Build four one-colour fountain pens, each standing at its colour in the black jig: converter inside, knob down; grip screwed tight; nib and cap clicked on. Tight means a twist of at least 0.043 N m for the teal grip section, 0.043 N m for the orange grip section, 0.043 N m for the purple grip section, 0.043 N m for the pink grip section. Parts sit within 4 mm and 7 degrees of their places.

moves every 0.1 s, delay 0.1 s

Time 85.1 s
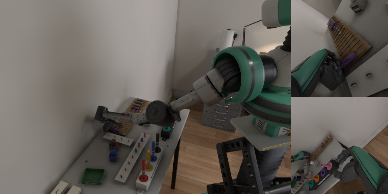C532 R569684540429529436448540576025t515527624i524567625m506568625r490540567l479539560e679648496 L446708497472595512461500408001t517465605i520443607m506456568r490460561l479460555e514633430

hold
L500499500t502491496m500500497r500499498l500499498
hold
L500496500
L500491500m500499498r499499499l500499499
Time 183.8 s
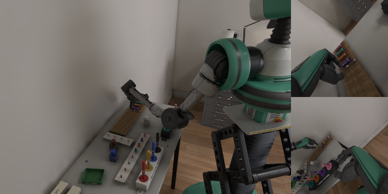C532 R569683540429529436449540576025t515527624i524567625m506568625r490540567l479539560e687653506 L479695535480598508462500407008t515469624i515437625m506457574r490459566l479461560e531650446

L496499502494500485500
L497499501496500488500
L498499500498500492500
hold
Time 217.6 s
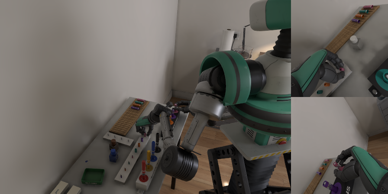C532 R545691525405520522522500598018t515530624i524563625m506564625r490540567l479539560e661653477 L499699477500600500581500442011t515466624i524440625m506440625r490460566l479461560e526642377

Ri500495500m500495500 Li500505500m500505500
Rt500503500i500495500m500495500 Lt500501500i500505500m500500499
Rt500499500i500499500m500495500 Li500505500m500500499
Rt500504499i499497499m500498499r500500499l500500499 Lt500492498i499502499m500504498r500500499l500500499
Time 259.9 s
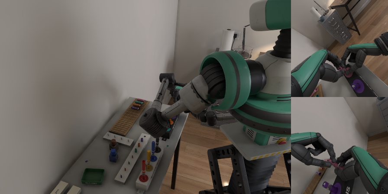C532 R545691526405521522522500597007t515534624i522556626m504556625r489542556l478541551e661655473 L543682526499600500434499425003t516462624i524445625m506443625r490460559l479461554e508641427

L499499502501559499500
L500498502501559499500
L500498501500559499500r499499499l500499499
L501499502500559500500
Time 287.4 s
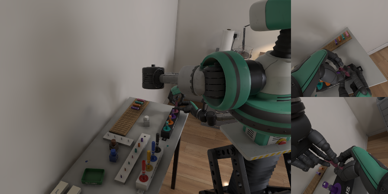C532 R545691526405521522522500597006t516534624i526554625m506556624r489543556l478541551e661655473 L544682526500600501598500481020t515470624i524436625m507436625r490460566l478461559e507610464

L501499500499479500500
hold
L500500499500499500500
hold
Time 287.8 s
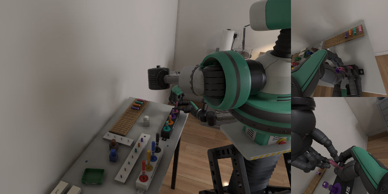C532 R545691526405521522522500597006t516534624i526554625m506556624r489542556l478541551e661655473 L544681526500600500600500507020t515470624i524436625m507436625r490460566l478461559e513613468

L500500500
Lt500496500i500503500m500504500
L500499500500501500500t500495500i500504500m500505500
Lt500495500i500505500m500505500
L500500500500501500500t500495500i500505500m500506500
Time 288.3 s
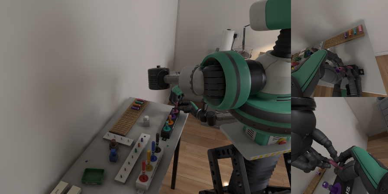C532 R545691526405521522522500597006t516534624i526554625m506556624r489542556l478541551e661655473 L544682526500600500600500507014t515468625i524438625m507439626r490460566l478461559e513613468

L500500500500501500500t500495500i500505500m500506500
L501500500500502500500t500495500i500505500m500501500
L501499500500505500500t500498499i500501500m500502499
L500500499500516500500t500492497i499503498m499505497r500500499l501500499
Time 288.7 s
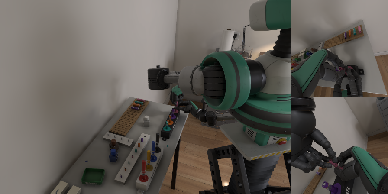C532 R545691526405521522522500597006t516534624i526554625m506556624r489543556l478541551e661655473 L544682526500600500600500505006t515463625i524443626m507443626r490460566l478461559e513613468

L499500499500530500500t501487495i498506497m499509496r500500497l501500497e482488488
L499500498500545499500t501489496m499507497
L499499498500555499500t501489496r500500497e468479471
L498499498501559499500t500487495i499507498r500500497l501499498
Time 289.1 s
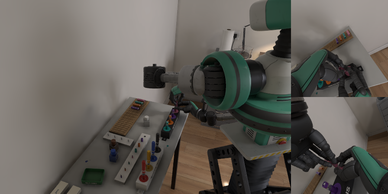C532 R545691526405521522522500597006t517534624i526554625m506556624r489543556l478541551e661655473 L544682526500600500594500466003t516462624i524443625m506445625r490460563l479461557e507609464

L498499499501560499500t500486494i498508497m500505497l501499498
L498499499501561499500t500485494m500506497r500500497l500500498e473480460
L498499500501559499500r500500497l500500498
L498499500501553499500i498509497m500505498l500500498
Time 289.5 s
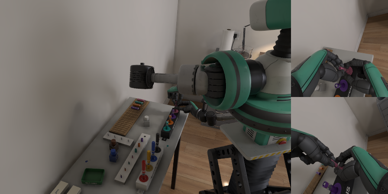C532 R545691526405521522522500597006t516534624i526554625m506556624r489543556l478541551e661655473 L544682526500600499536499407002t516461624i524443625m506446624r490460561l479460554e494601449

L498499501500547499500t498486495r500499497l500499498e493479489
L499499501500540499500
L499498502501532498500t497489496m500502499l500499499e502475509
L499499502501526499500t496491497m500501500r499499499l500499499
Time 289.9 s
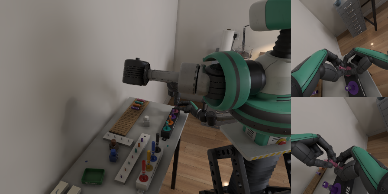C532 R545691526405521522523500597006t517534624i526554625m506556624r489543556l478541551e661655473 L543682526499600499469499405001t518460623i523441626m506448624r490459557l479459552e490593444

L499498502501523500500t495493497i499510496m501499500e504487510
L499498502500523500500t497491496r500499499e501505502
L499499502500525500500t498488496i498511496m501500500r500498499e499521496
L499499501500530500500t498486495e500531495
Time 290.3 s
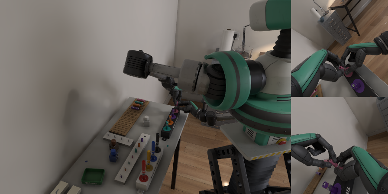C532 R545691526405521522523500597006t517534624i526554625m506556624r489543556l478541551e661655473 L543682526499600500438499421001t516461624i524442625m506448623r490458556l478458551e491589447

L500498501500535499500i497511496e504535500
L500499501500539499500t499486495i497513495m500501500
L500499502500546499500t501487495i497514495
L500499502500555500500
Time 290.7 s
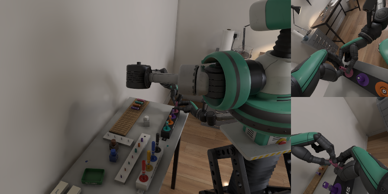C532 R545691526405521522523500597006t517534624i526554625m506556624r489543556l478541551e661655473 L542682527500600500409499458000t513459623i524441626m506449623r490457556l478458551e493601447

L501500502500560499500t503487495i497515494m500499501
L501500501500561499500t504489497i497514495m499504498
L501500500500560500500t505488496i498510496e542503545
L501500500501559501500
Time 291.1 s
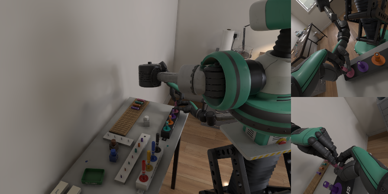C532 R544691525405521522522500597006t516533624i526554625m506556624r489543556l478541551e661655473 L543682528501600500407501536000t512456622i523442626m506448624r490457556l478458551e506607464

L500500500500552501500i499510497m500506497e538494532
L499500499500542501500
L497499500500525501500
Rt503529488m500490497 Li499511496
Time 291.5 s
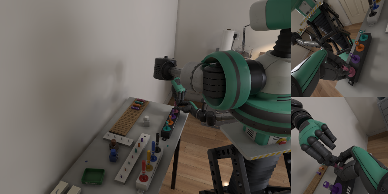C532 R544691526405521522522500597007t517533624i526554625m506556624r489543556l478541551e660655473 L545681528501600500455501589000t515455622i523442626m507448624r490457556l478458551e521605476

Lm499507497
Li498511496
Rm499491496
Lt501494498i498507498m499503498r500501502l500500501
Lt501506501i500500499m500495500r500503504l501503503
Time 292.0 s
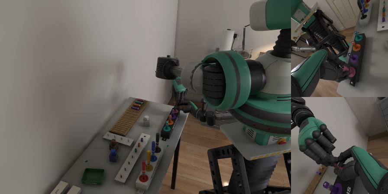C532 R544691526405521522522500597007t517533624i526554626m508556625r489543556l478541551e660655473 L545681528501600499463501593000t515455622i524443626m506448625r490457556l478458551e522605477

L496500500501499501500t500514502i500494500m500489501r500501506l501502507
L497501500501498501500t500515502i500494499m500489501r500501505l500501504
Lt500511501i500496499l500500503
L499500500500499501500i500498499m500497500r500500502l500500502
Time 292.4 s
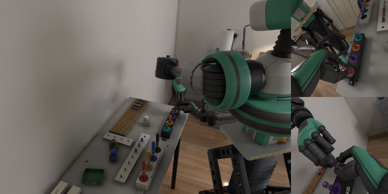C532 R545691526405521522522500597006t516533624i526554625m508556625r489543556l478541551e661655473 L544681528501600500461500592017t515468624i524436626m506437626r490459562l478460556e522605477

L500500500500499501500i500499500r500500502
L500500500500497500500i500501500r500500502l500500502
L500500499500486500500r500500502
L499500499500472500500l501500501
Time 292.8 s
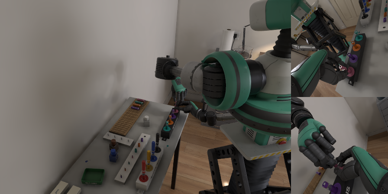C532 R545691526405521522522500597006t516533624i526554625m508556625r489543556l478541551e661655473 L544682528500600500458500591021t515471624i524435625m506436625r490459564l478461559e522606477

L498500499500457500500r500501501e470499478
L497499499500447501500r500501501
L497498499500441500500
L499499498500440500500e458494452
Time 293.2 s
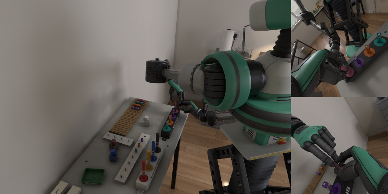C532 R545691526405521522522500597006t516533624i526554625m508556625r489543556l478541551e661655473 L543682528499600500412499548020t515471624i524436625m506436625r490460566l479461559e511606469

Rt504529487 L499499497500439500500
L500499498500440500500
L500499497501448499500e478487463
L501499498501458500500
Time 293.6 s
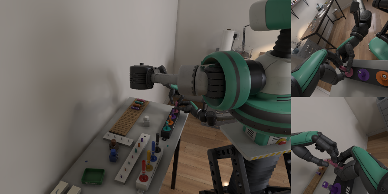C532 R545691526405521522522500597006t516533624i526554625m508556625r489543556l478541551e661655473 L542682527499600499406499466020t515471624i524436625m506436625r490460566l479461559e495603451

L501499498501463500500e491480486
L501500498500466500500
L501499499500470500500e497481498
L502500499500473500500
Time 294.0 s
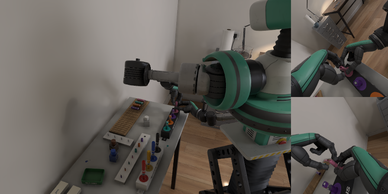C532 R545691526405521522522500597006t516534624i526554625m508556625r489543556l478541551e661655473 L542682526499600500435499424020t515471624i524436625m506436625r490460566l479461559e490595444

L502500499500473500500
L501500498500472500500
L500500499500466500500
L500500500500459500500
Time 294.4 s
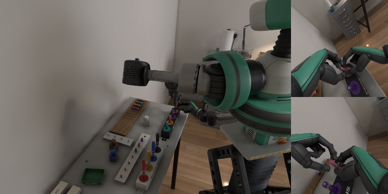C532 R545691526405521522522500597006t516534624i526554625m508556625r489543556l478541551e661655473 L543682526500600499468499405020t515471624i524436625m506436625r490460566l479461559e490594442

L501499501500453501500e507517512
L502499501500447501500
L502499501500442501500e519517534
L502500500499440501500
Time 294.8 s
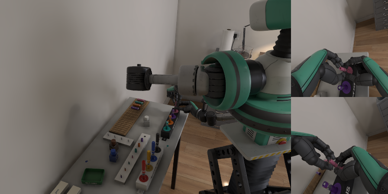C532 R545691526405521522522500597006t516534624i526554625m508556625r489543556l478541551e661655473 L544682526501600500536500407020t515471624i524436625m506436625r490460566l479461559e492602446

L502500501499440501500e531519542
Rt505529487 L503501501499440501500
L503500501499443502500
L502500500498451501500e531516526
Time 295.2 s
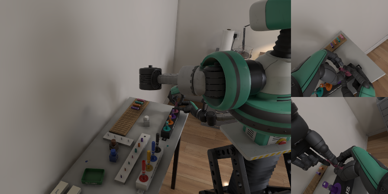C532 R545691526405521522522500597006t517534624i526554625m508556625r489543556l478541551e661655473 L544681526501600501594500465020t515471624i524436625m506436625r490460566l479461559e504610461

L501500500498465501500
L501500500499482500500
hold
hold
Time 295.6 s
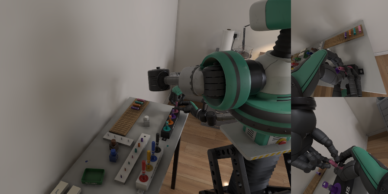C532 R545691526405521522522500597006t517534624i526554625m508556625r489543556l478541551e661655473 L545682526500600500600500507020t515471624i524436625m506436625r490460566l479461559e514615468

Lt500499500i500501500m500502500
L500499500500501500500t500495500i500504500m500505500
Lm500505500
L499499500500501500500t500496500i500504500m500505500
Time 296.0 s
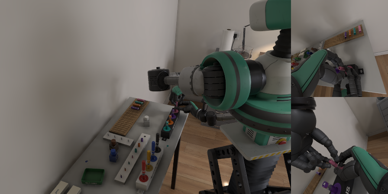C532 R545691526405521522522500597006t517534624i526554625m508556625r489543556l478541551e661655473 L545681526500600500600500506015t515468624i524438625m506439625r490460566l479461559e514615468

L499499499500502500500t500496500i500504500m500506500
L500500499500504500500t500496500i500504500m500500499
L501500499500515500500t500496500i500505500m500499499
L501500499500529500500t500496500i500499500
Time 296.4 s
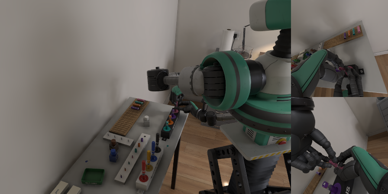C532 R545691526405521522522500597006t517534624i526554625m508556625r489543556l478541551e661655473 L544681526500600500600500501007t515464624i524442626m506442625r490460566l479461559e513614467

L499499499500545500500t500495500e474483480
L498500498500555499500t500497499i499504499m500501500
L497499498501560499500t501491496i499508498m500505498r500500498l500500498e465478463
L497500498501561499500t501485494i498510497m500508497r500500497
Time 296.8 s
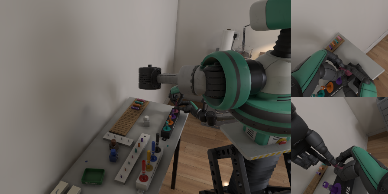C532 R545691525405521522522500597006t517534624i526554625m508556625r489543556l478541551e661655473 L544681526500600499580500440005t516462625i524443626m506441625r490460566l479461559e503609460

L498500499501561499500t500484493l501500497e473479460
L498499500501559499500i498508497r500500497
L498499500501553499500t497485494i498509497r500500497l501500498
L498499500500546499500t495486494r500500497l500500498e493479489
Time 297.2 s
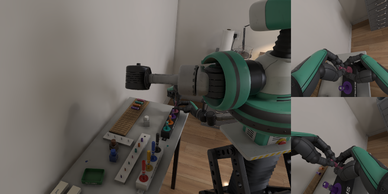C532 R544691526405521522522500597006t517534624i526554625m508556625r489543556l478541551e661655473 L543682526499600499507499400002t520460623i524443626m506444624r490460562l479461556e492601445

L499499501500541499500i498511496m500504498r500500497l500500498
L499499502500534498500t493487495l500500498
L499499502501528499500t492490496i497511496m500501499r500499497l500499498
L499498501501526500500t491493498i497509497m500499501l500499498
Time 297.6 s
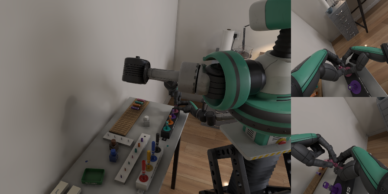C532 R544691526405521522523500597005t518534624i526553625m508556625r489543556l478541551e661655473 L543682526500600499455499411000t520459623i525443626m506446623r490460559l479461554e490593443

L499498502501525500500t497490496m500501499l500499498
L499499502500527500500t501487495i498511496m500502499r499499499e501519499
L499499502500533500500t505485494i497512496l500499499e503533499
L499498502500539499500r500499499e507536504
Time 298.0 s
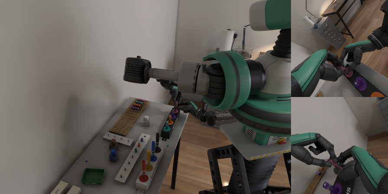C532 R544691526405521522523500597005t518534624i526553625m508556625r489543556l478541551e661655473 L542682526499600500425499434000t517459624i525442626m506447622r490459557l479459552e491593445

L500498502500543499500i497513495r500499499
L501499502500551499500i497515494
L501499503501558500500
L502499502500561500500t498487495i496512496m500501500r500499499
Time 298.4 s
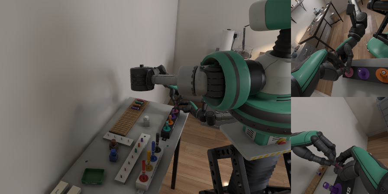C532 R544691526405521522523500597005t518535624i526554625m508556625r489543556l478541551e661655473 L542682527500600500400500493000t520458623i525442626m506449622r490458556l478459551e496605451

L503499502500558500500
L503498501499550500500e537500540
L503498500499538500500
L502499500500521501500i497515495m500497502
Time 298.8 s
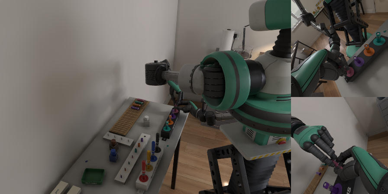C532 R544691526405521522523500597004t518535623i526553625m508556625r489543556l478541551e660655473 L543682528501600500423500563000t522456623i524440627m505451621r490457556l478459551e511608468

L501499499500508501500
Lt493490496m501497501
Rt502527488i493482491m498490495
Rt501518493i495488494m498493497 Lt495494497i498509497m500499500
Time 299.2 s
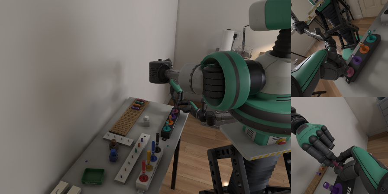C532 R544691526405521522523500597004t518535623i526553625m508556625r489543556l478541551e660655473 L543682528500600500431500572000t523456623i524441627m505451621r490457556l478459551e515607472

Rt500504499i499497499m500498499 Lt499498499i500502499
Rt500499500i501501500m501501500 Lt500500499i500499500
Rt501499500i501501500m501501500 Lt500501500i500498500m500498501
Rt500499500i500501500m500502500 Lt499502500i499498500m500497501
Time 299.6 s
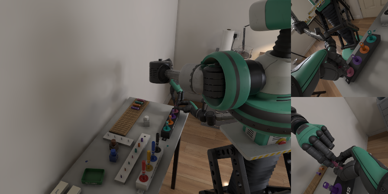C532 R544691526405521522523500597009t518533624i527556625m508558626r489543556l478541551e661655473 L543682528500600500431500572000t524457622i525439627m505451621r490457556l478459551e515607472

Rt500499499i500501499m500502499 L501499500t499502500i499498500m500496501
Rt499494499i501509499m500507499r500499502l500499501 Lt496508501i499494499m500489502r500501502l500501501
Rt498491500i499513499m499508500r501497503l501497503 Lt493512501i499495498m501485503r500503503l501503503
Rt498493501i497511500r500498506l501498505 Lt492512502i500498499r500502506l500502505
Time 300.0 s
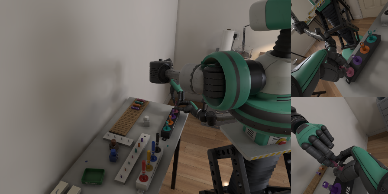C532 R545691526405521522522500597017t518529623i527561625m508563625r490542557l478541552e661655473 L543681528500600500431500572008t522462623i524435626m505443623r490458557l478459552e515607472

Rt498499501i497504501m498503501r500499504 Lt495506501i500501500m501495502r500501504l500501503
Rm499501500r500500503 Li500502500l500500502
Rr500500502l500500502 Lr500500502l501500502
Rr500500502l501499502 L500499500
Rr500500502l500500502 L500496500i500501500r500500502
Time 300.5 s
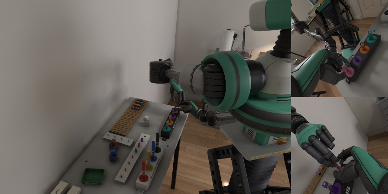C532 R545691526405521522522500597026t515526624i524568626m507567625r490540562l478539556e661655473 L543681528500600500431500572021t515471624i524435626m506435625r490460562l478461556e515607472

Rr500500502l500500502 L500493500500496500500r500500502l500500502
R503499499r500500502 L499489500500486500500r500500502
R506499498 L497488500500473500500r500500502l500500502
R512500495 L495490501500458500500r500500502e469494470
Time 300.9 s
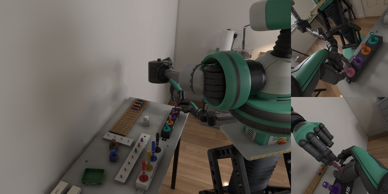C532 R545691525405521522522500597026t515526624i524568626m507568625r490540565l478539559e661655473 L543679528500600500425500566020t515471624i524436626m506435625r490460564l479461558e512606470

R517500493 L494492501500448500500e465493461
R522500492 L493493502500442500500e465492455
R523499492e524499501 L493494501500441500500e469491453
R522500490 L493496500500442500500e474488456
